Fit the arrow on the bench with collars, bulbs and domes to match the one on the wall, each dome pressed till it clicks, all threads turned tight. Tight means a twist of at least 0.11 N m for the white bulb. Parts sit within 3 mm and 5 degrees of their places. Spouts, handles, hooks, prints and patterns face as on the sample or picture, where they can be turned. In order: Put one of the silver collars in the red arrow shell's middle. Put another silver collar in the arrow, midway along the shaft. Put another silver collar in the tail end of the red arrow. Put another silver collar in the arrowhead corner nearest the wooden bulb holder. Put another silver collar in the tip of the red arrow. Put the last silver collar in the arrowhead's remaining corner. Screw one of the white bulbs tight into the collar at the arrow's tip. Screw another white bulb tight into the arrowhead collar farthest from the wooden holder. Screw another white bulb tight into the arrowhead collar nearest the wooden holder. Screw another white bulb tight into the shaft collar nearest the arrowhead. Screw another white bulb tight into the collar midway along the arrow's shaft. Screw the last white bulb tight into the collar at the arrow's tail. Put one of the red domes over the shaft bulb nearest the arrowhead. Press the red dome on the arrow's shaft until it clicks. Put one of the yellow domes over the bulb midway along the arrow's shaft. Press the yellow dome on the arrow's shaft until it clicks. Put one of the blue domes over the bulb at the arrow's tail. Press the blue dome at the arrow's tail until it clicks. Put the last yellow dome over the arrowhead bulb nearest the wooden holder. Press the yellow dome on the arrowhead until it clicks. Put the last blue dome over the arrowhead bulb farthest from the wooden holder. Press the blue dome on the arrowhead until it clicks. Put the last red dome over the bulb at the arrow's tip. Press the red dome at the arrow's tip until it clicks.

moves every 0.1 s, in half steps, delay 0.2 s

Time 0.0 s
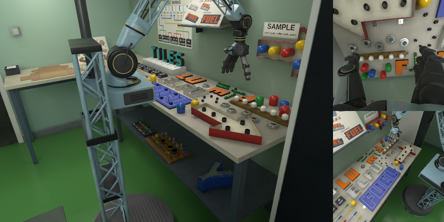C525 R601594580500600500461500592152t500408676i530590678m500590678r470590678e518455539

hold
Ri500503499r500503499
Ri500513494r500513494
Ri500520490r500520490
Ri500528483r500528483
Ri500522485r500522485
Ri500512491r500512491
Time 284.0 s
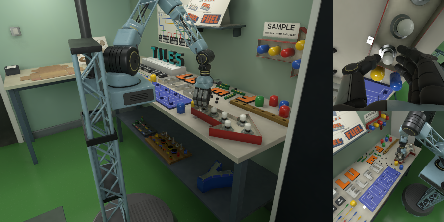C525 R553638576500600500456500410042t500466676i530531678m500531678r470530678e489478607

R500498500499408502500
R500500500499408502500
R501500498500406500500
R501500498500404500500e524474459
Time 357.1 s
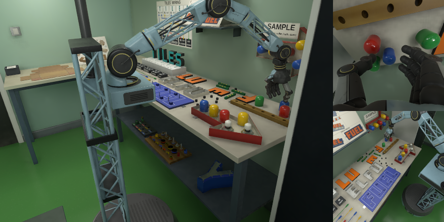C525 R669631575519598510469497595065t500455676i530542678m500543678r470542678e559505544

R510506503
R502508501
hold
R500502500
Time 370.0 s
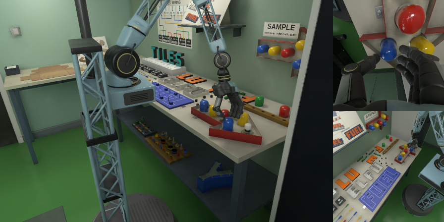C525 R574629515512597481592497539054t500462676i530538678m500539679r470538679e519460553

R557474526504500501500
R579482536504500501500
R594492542506500502500
R601498548507500504500
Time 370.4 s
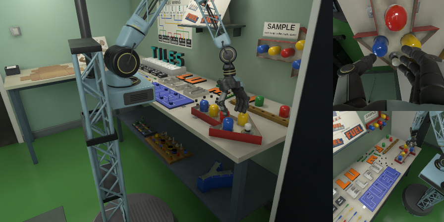C525 R583624519511598483592496539065t500455676i530542678m500543679r470543678e517459555

R603500547508500502500
R601502546506500502500
R601502546506500502500
R601500548508500502500e545548508
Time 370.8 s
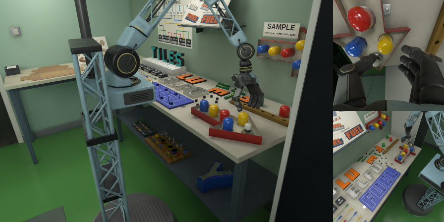C525 R607623530508599487592497539065t500455676i530542678m500543679r470543678e527469558

R601500546508500500500e546550506
R601500546508498500500e547552503
R601502548508498500500
R601502546506500500500
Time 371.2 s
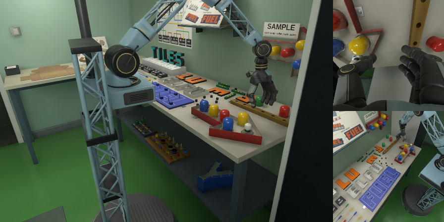C525 R626623539507599491592497539065t500455676i530542678m500543679r470543678e535477560

R602502545506500500500
R601502548508500502500
R601506546508500502500
R596520543508500500500
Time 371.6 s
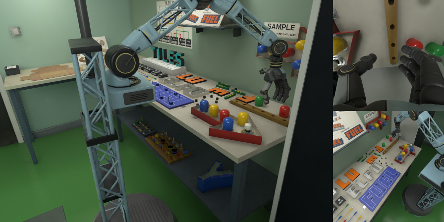C525 R647624549505600496592497539065t500455676i530542678m500543679r470543678e545490560

R585534538506500500500
R562538530504500499500
R539532517505500497500
R518520509
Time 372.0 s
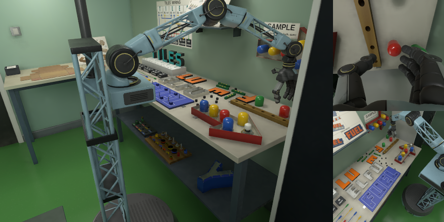C525 R667629559502600500592498539065t500455676i530542678m500543679r470543678e559515556

R506510502
hold
R499504498500500500500
R499502498
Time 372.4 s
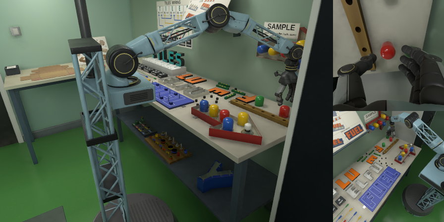C525 R670632560503600501592496539065t500455676i530542678m500543679r470543678e561518555

hold
hold
hold
R499518502
R499538502e506526508
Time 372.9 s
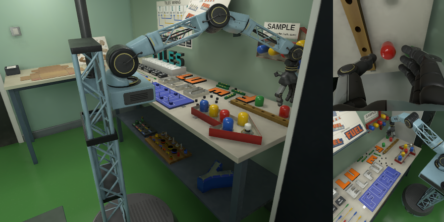C525 R669633560503600501592497539065t500455676i530542678m500543679r470543678e561518555

R499546502
R501538502
R500528500
R501520498
